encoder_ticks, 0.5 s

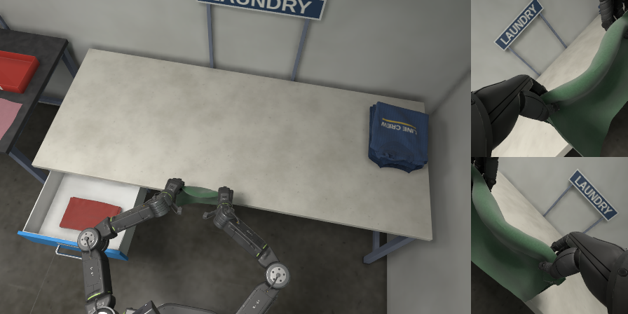R joints 98 38 -91 96 50 -59 62, 653 -107 957, 31 5 -95, 94 15 32, 3, tips 19 32 104, 20 49 106, 2 47 105, -11 43 103, -23 44 92. L joints 86 33 -75 94 44 -66 53, 656 83 957, 31 -6 -95, -93 18 -32, 0, tips 19 -36 103, 17 -51 106, 3 -44 103, -11 -42 103, -23 -43 92. Torso joints 583. Base. Camera 92 -229 2467, 45 6 -89, 17 -99 2
3160,2477,1012,3139,2616,1372,2749,3,19,32,104,20,49,106,2,47,105,-11,43,103,-23,44,92,3028,2425,1193,3116,2554,1292,2656,0,19,-36,103,17,-51,106,3,-44,103,-11,-42,103,-23,-43,92,583,0,0,2048

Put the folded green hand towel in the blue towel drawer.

3186,2515,997,3248,2660,1304,2787,0,18,62,88,16,32,98,3,38,101,-11,42,102,-23,43,92,3044,2466,1177,3222,2605,1219,2701,0,17,-63,88,16,-30,98,3,-39,101,-11,-42,103,-23,-43,92,581,0,0,2048
